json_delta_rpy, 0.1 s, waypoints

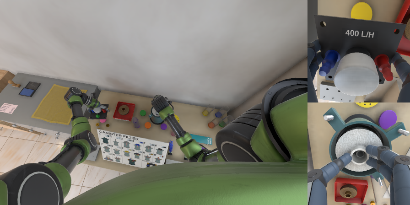R 444 -137 148, -1 0 -100, -98 17 1, 23, tips 0 -20 144, 12 20 146, -12 19 146. L 563 286 111, 0 0 -100, -26 -97 0, 113, tips 0 64 146, 12 -66 147, -12 -66 147. Base. Head -14 63. Camera 96 -15 984, 44 -11 -89, -25 -97 0

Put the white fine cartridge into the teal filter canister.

{"right": {"position": {"x": 0.0, "y": 0.1, "z": -9.8}, "rotation": {"roll": -0.1, "pitch": -0.8, "yaw": -0.3}, "grip": 0.07, "thumb": {"thumb_x": 0.0, "thumb_y": 8.6, "thumb_z": -2.7}, "index": {"index_x": 0.0, "index_y": -7.0, "index_z": -1.9}, "middle": {"middle_x": 0.0, "middle_y": -8.1, "middle_z": -2.7}}, "left": {"position": {"x": 0.1, "y": 0.4, "z": 1.9}, "rotation": {"roll": -0.2, "pitch": -0.1, "yaw": -0.4}, "grip": 0.78, "thumb": {"thumb_x": 0.0, "thumb_y": -45.8, "thumb_z": -1.0}, "index": {"index_x": 0.0, "index_y": 35.2, "index_z": 2.1}, "middle": {"middle_x": 0.0, "middle_y": 35.2, "middle_z": 2.1}}, "base": {"forward": -0.2, "left": 0.0, "turn_left": 0.0}, "head": {"pan": 0.1, "tilt": 0.0}}
